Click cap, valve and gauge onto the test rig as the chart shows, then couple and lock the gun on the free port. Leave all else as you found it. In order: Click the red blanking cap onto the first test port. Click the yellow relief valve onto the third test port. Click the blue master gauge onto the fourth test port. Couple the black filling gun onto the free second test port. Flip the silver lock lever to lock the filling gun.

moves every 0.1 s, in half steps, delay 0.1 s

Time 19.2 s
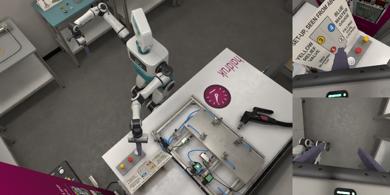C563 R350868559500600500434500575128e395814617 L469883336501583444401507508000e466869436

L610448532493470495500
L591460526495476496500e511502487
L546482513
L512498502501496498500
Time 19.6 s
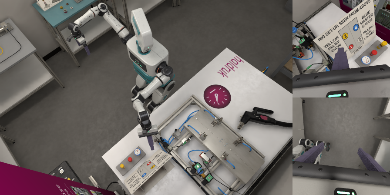C563 R350868559500600500434500575128e395814617 L494870343518578440402509483000e467870435

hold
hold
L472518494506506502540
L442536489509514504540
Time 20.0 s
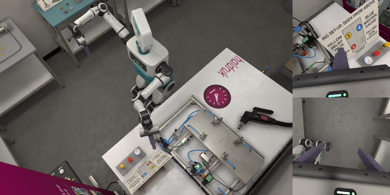C563 R350868559500600500434500575128e395814617 L495869343519578441402510481000e468870434

L418550486513520505540
L404560482515522506540
L397566484517524506540
L397568488517524506520
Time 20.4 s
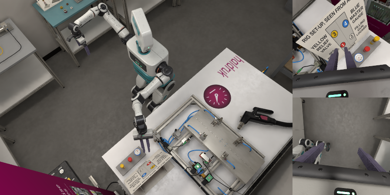C563 R350868559500600500434500575128e395814617 L479880340509584447400508495033e466869435

L400566492515524506500
L404562493512524507500
L420552495510520508500
L441540497507516505500
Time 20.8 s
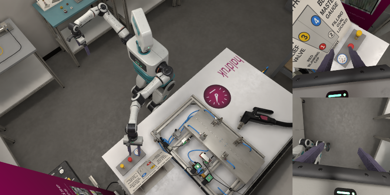C563 R350868559500600500434500575128e395814617 L459893338499590456401504512053e467866434

L466522500503510503500
hold
hold
hold
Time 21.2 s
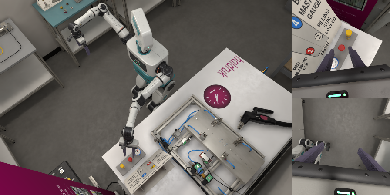C563 R350868559500600500434500575128e395814617 L448900338492591460402501522053e468866433

L497528490
L496556481
L496570477
L495566479
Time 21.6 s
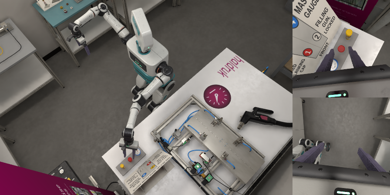C563 R350868559500600500434500575128e395814617 L448904336491591460402500522053e469868432

L496556483
L498542489
L498522493
L499508497
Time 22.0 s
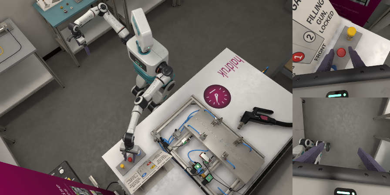C563 R350868559500600500434500575128e395814617 L447918332492591460402500522053e472871430

hold
hold
L500500500500500500460
L500500500500500500460
L500498500500500500460
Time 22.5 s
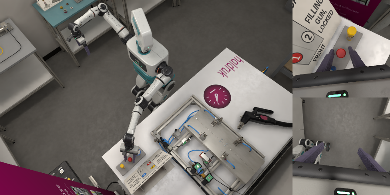C563 R350868559500600500434500575128e395814617 L447919332491591460402500522053e473872430

hold
hold
L500500500502500501468
hold
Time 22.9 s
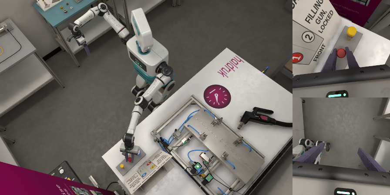C563 R350868559500600500434500575128e395814617 L447919332492591460402500521031e473872430

L500502500500500500500
hold
hold
hold
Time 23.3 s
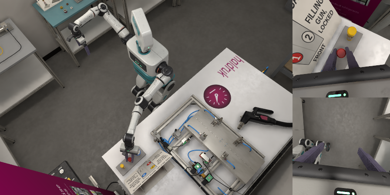C563 R350868559500600500434500575128e395814617 L447919332491591460402500521031e473871429

hold
L500494500
L500484500
L501468498
L503456499
L511434500496496500500e496484500
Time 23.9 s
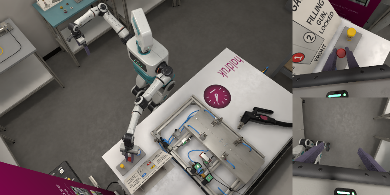C563 R350868559500600500434500575128e395814617 L447916331491591460402500521031e473870429

L523416502492490499500
L542406508490484498500
L567406511487480495500
L584414515487476495500
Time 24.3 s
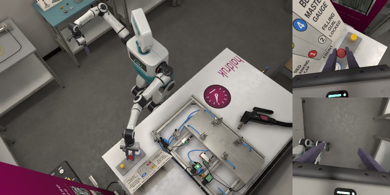C563 R350868559500600500434500575128e395814617 L452899332495589455401502515031e470866431

L593422519487472495500
L601430522488472493500
L606438526490472492500
L610442527492472493500
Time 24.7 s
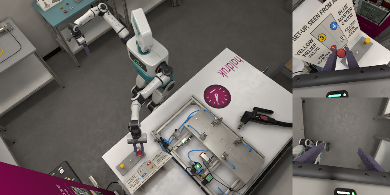C563 R350868559500600500434500575128e395814617 L472881336507584446400505495031e467867435

L611446528494472493500e512498485
L614450531496474494500e519498477
L614454533498476495500e515490482
L614456533500476496500e509474488
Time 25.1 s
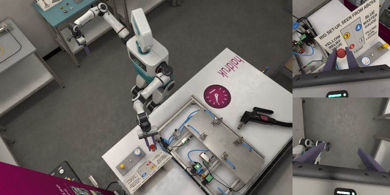C563 R350868559500600500434500575128e395814617 L493870342520581444403508477031e469867433

L614458533499476497500e512472485
L616460534499476497500e512462485
L616464534501478498500e518460481
Re500496500 L614466533501480498500e529466475
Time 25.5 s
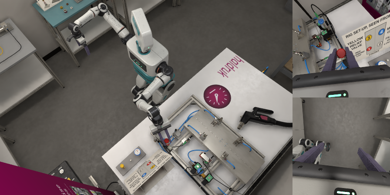C563 R350868559500600500434500575128e395814617 L521860350532579448409510459031e471860429

L614470533500480500500
L616472534500482500500
L615474536502482501500
L612478537503484503500
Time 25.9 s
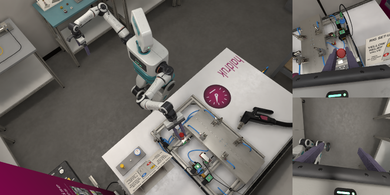C563 R350868559500600500434500575128e395814617 L546853358539580454416510446031e479853423

L612482539502484505500
L613486541502486505500
L611490545502486505500e569468475
L609496546502486507500e575472477
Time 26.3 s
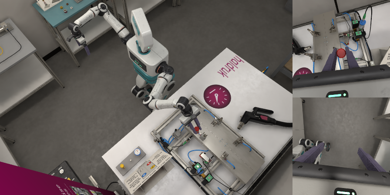C563 R350868559500600500434500575128e395814617 L571849367541582461423508437031e492844417

L607498550503488508500
L606502554505490510500
L604506557505490510500
L600508558505490510500e577452506
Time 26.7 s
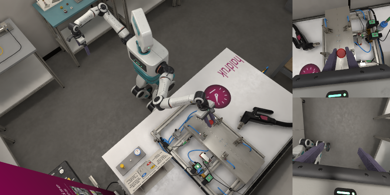C563 R350868559500600500434500575128e396814617 L595849378538586467429505430031e510836413

L592508557504490512500e577452512
L575506550503492510500
L556506539503494508500
L530504522
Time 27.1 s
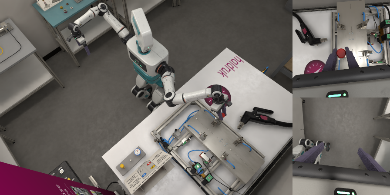C563 R350868559500600500434500575128e395814617 L615851390532591472433500425031e528826415

hold
hold
hold
L501514498
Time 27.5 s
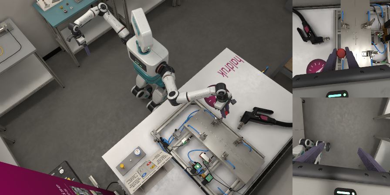C563 R350868559500600500434500575128e396814617 L618852393531591473434500425031e532825416

L501532498
L499536497
L498532499
L498526499
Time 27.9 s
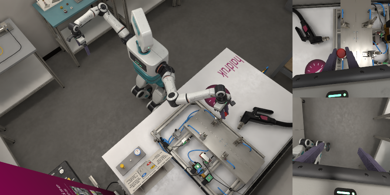C563 R350868559500600500434500575128e396814617 L619857393531591473434500424031e530828414

L500526500499500502500
L500530500
L500534500
L498534499
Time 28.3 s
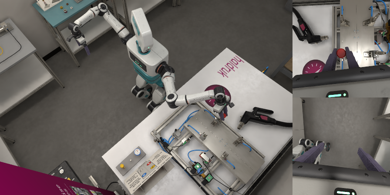C563 R350868559500600500434500575128e396814617 L619864393530591473434499424031e529831413

L500532500
L500528500
L500522500
hold
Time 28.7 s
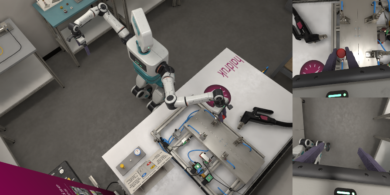C563 R350868559500600500434500575128e396814617 L619870393530591473434500424031e527833412

L498510499
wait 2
L498506499
L498500499
L498496499
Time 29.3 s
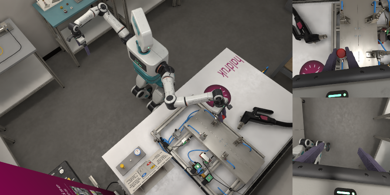C563 R350868559500600500434500575128e396814617 L619871393531591473434500424031e527834412

L499492497
hold
hold
L500496500500500500518
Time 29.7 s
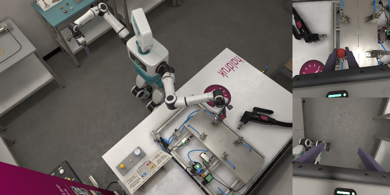C563 R350868559500600500434500575128e396814617 L619871393530592474435500424031e527833412

hold
L496486505
L490472509
L487454512
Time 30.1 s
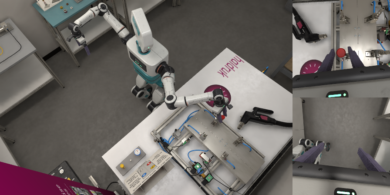C563 R350868559500600500434500575128e396814617 L618870393530592473434500425049e527833412

L480440512e495484507
L457444501499502497500
L433456485498504495500
L409470469498504493500
